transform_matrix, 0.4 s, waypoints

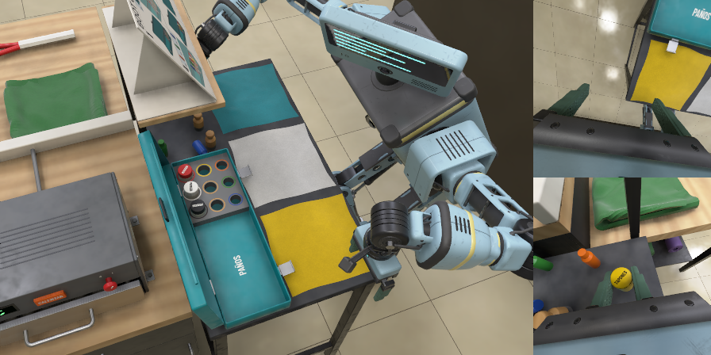R 642 -393 71, 70 2 -71, 2 -100 0, 31. L 406 439 229, 0 0 -100, 0 -100 0, 110. Base. Camera 819 783 1278, -23 -51 -83, -94 35 5
right matrix: 0.711 0.025 0.703 0.642 0.020 -1.000 0.015 -0.393 0.703 0.003 -0.711 0.071; gripper: 0.031
left matrix: 1.000 0.000 0.000 0.406 0.000 -1.000 0.000 0.439 0.000 0.000 -1.000 0.229; gripper: 0.110
base: 0.000 0.000 0.000

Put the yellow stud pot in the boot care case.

right matrix: 0.709 0.024 0.705 0.569 0.020 -1.000 0.014 -0.309 0.705 0.004 -0.709 0.112; gripper: 0.027
left matrix: 1.000 0.000 0.000 0.406 0.000 -1.000 0.001 0.439 0.000 -0.001 -1.000 0.229
